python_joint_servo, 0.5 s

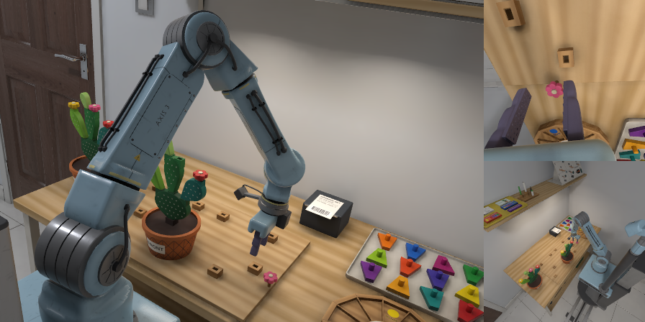R joints -6 37 -33 120 22 47 21, 454 -128 863, -9 8 -99, 99 10 -8, 43. Torso joints 491. Camera -291 -461 1439, 79 44 -42, 52 -85 10
arm.servo_j([-0.098, 0.644, -0.571, 2.089, 0.381, 0.816, 0.364])
arm.gripper.move(0.043)
torso.move(0.491)

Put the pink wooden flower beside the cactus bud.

arm.servo_j([0.011, 0.694, -0.543, 2.144, 0.588, 0.587, 0.348])
